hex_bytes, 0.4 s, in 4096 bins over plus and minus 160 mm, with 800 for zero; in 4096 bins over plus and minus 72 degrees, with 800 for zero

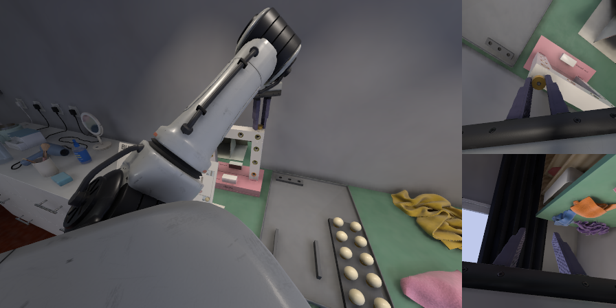R 545 334 -177, 87 50 -2, 2 0 100, 56. L 115 260 609, -1 100 0, -92 -1 -39, 26. Base. Head 65 33. Camera 568, 0 55 84, 100 0 0

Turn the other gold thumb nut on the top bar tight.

8008008008008008009087FC8027FD800800800AD5800800800800800
